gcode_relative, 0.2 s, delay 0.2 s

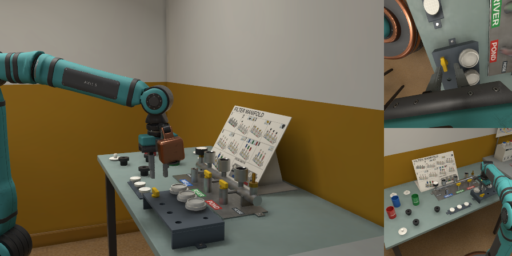R 554 -190 113, 0 1 -100, 99 12 0, 30. Camera 380 -1315 439, 24 96 -16, 97 -24 0

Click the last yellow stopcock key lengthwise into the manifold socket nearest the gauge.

G4 P0
